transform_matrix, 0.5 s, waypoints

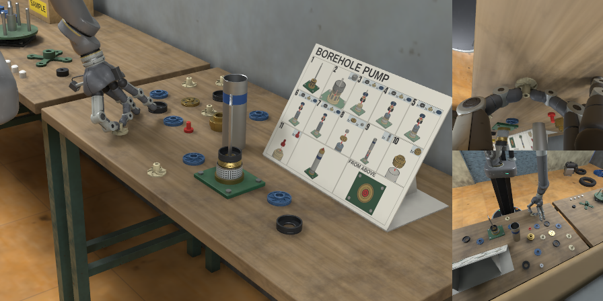R 459 290 17, 26 -31 -91, 77 64 0, 12, tips 0 -21 157, 30 120 161, 0 14 159, -30 119 161. Base. Camera -6 -1420 806, 37 82 -44, 92 -40 2
matrix: -0.585 0.768 0.261 0.459 0.702 0.640 -0.311 0.290 -0.406 0.002 -0.914 0.017; gripper: 0.012; thumb: 0.000 -0.021 0.157; index: 0.030 0.120 0.161; middle: 0.000 0.014 0.159; ring: -0.030 0.119 0.161
base: 0.000 0.000 0.000

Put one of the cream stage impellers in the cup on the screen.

matrix: -0.565 0.787 0.247 0.477 0.722 0.617 -0.314 0.243 -0.399 0.000 -0.917 0.064; gripper: 0.000; thumb: 0.000 -0.018 0.157; index: 0.030 0.105 0.171; middle: 0.000 0.009 0.157; ring: -0.030 0.104 0.172
